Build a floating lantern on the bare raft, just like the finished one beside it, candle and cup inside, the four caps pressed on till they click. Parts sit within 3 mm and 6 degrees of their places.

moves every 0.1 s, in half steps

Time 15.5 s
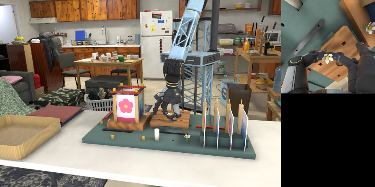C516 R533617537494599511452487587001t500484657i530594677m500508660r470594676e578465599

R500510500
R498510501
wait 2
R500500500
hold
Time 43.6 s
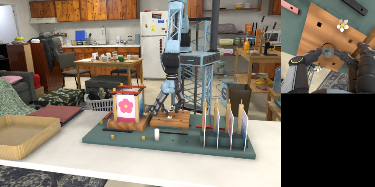C516 R538613558499600500402499482036t500468676i530597676m500528678r470603674e554445615

R500508497
R500512500
R501510502
R500506500
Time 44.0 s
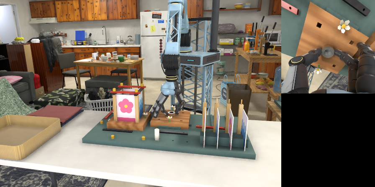C516 R538615557500600500402500482036t500468676i530597676m500528678r470603674e553446614

hold
hold
hold
R500500500
R500502500t500509498m500486496r500504497
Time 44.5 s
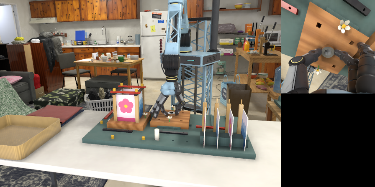C516 R538616557500600500402500482036t500468676i530597676m500528678r470603674e553447614

Rt500503499m500495499r500502499
Rt500499500m500501500r500501500
hold
Rt500499500m500501500
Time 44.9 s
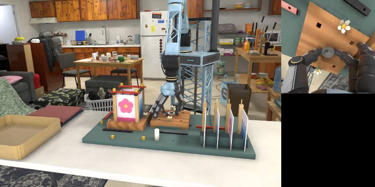C516 R538616557500600500402500482040t500467676i530597676m500530678r470602674e553447614

Rt500499500r500499500
Rt500497500i500505497m500504500r500504498
Rt500493500i500512493m500508500r500510493
Rt500492500i500516490r500515490
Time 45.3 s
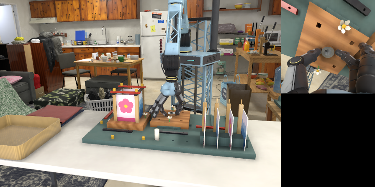C516 R538616557500600500402500482049t500463676i530605672m500535678r470608670e553447614

Rt500496500i500516489m500504500r500512491
Ri500515489r500512491
Ri500511491r500506495
Ri500508494r500509492
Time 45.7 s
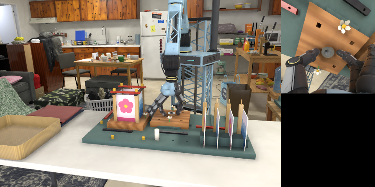C516 R538616557500600500402500482054t500460676i530621659m500537678r470620661e553447614

Rr500505496
Rr500504496
hold
Rr500502498
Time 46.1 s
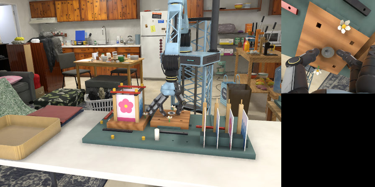C516 R538616557500600500402500482054t500460676i530625657m500537678r470624657e553447614

Rt500501500m500498500
R500490500t500505500m500494500
R500478500
R500472497t500505500m500494500
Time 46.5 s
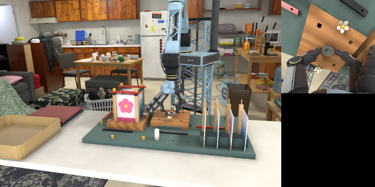C516 R538613557500600499402500482046t500464676i530625657m500532678r470625657e553445615

R502472489t500505500
R502474472t500502500m500497499
R503476453500502500500t500505499i500498502m500491498r500496503
R502480437t500502500i500500499m500499500r500500501
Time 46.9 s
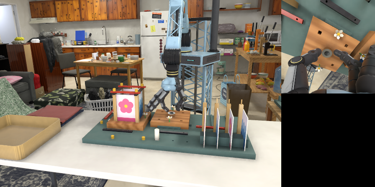C516 R538608551500600499402500483038t500467676i530624657m500528678r470624658e555444616

R497486428500502500500t500503499i500499500m500496499r500499501
R491492423500504500500t500500501i500502498m500504501r500502498
R486494422500504500500i500503497
R481496425500504500500i500503497
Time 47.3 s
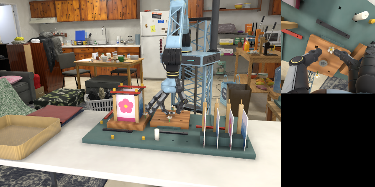C516 R536605533500600500401500485037t500468676i530621661m500528678r470624657e555451610

R475500427500504500500i500505496
R469504429500504500500r500501500e479548474
R464506432497504500500i500505496
R456506436497504500500i500504496
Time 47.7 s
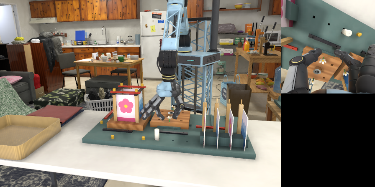C516 R529606517500600500401501488038t500468676i530623658m500529678r470625656e551461604

R452504436498504501500i500502498
R449506443498504501500
R451508452
R457506464497502500500
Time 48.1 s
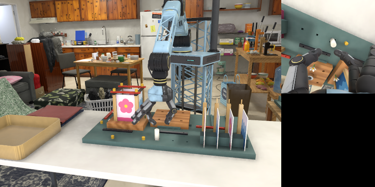C516 R518608506500600500400500491038t500468676i530625657m500529678r470625657e546474599

R469504473
R481502484500502500500
R490502493
hold
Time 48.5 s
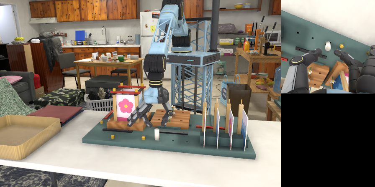C516 R514608503501600500400501492038t500468676i530625657m500529678r470625657e544479597

hold
hold
R500506500
R500514500
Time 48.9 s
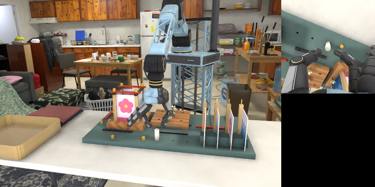C516 R514609503501600500400501492038t500468676i530625657m500529678r470625657e544479597

R500528500498500501500
R500534500t500503500m500498500
R501530502t500503499i500499501m500497499
R498522501t500507498i500495504m500491498r500497502
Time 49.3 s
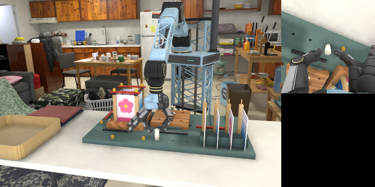C516 R514616503500600500400500492034t500470676i530625657m500527678r470625657e543483596

R498514501t500501500i500499500m500499500r500499500
R500508500t500504499i500499501m500495499r500498501
Rt500499501i500503497m500503501r500502498
hold
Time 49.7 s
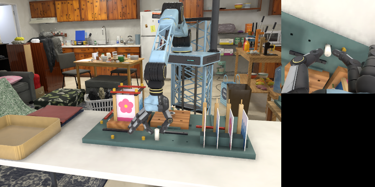C516 R514617503500600500400500492028t500473675i530623658m500524677r470623658e543484595

Rt500500501m500501501
Rt500504500m500496500
Rt500505500
Rt500505500m500495500r500501500
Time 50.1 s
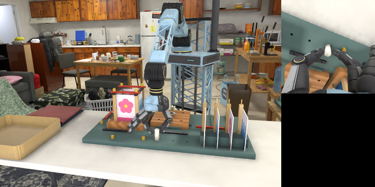C516 R514617503500600499400500492023t500475676i530624657m500522678r470624657e543484595

Rt500505500m500496500
Rt500505500m500496500
Rt500501500m500499500
Rt500504499i500499501m500494498r500498501
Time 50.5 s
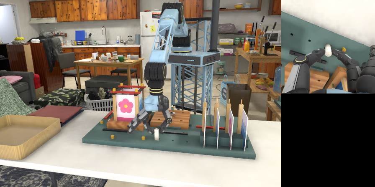C516 R514617503500600499400500492019t500478676i530624657m500520678r470625657e543484595

Rt500508497i500497503m500487495r500495504
Rt500511495i500494505m500482493r500493506
Ri500492506r500492506
R500496500t500511496i500492506r500492506
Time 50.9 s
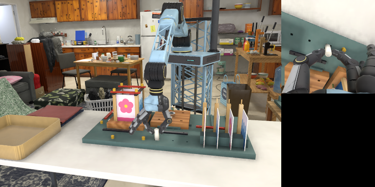C516 R514617503500600499400500492016t500480675i530619661m500519677r470618662e543484595

R500490500i500492506r500492506
R500480500i500492505r500492505
R498474501i500492505r500492505
R500476503i500492505m500483493r500492505
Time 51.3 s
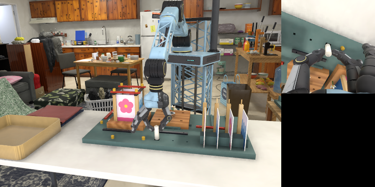C516 R514613503500600499400500492016t500480675i530608668m500519677r470607670e544482596

R501480502i500494504r500492505
R500486500i500494504r500492505
R500490500i500493504r500493503
Ri500493504r500496502
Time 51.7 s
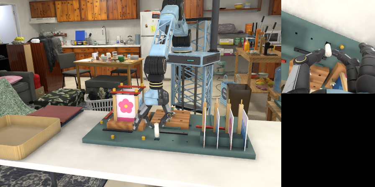C516 R514610503500600499400500492016t500480675i530602673m500519677r470599675e544480597

Ri500493504r500497501
Rr500497501
hold
hold
R502492503
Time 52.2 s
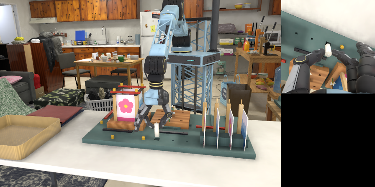C516 R514610503500600499400500492016t500480675i530595676m500519677r470594676e544480597

R509484509500498500500
R524478520
R537474530501498502500
R546468543500498503500
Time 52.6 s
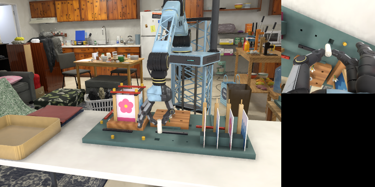C516 R519606507500600500400500491016t500480675i530595676m500519677r470594676e547472599

R553466553498496501500
R550466560500496500500
R547468565503496500500
R541472567501496502500
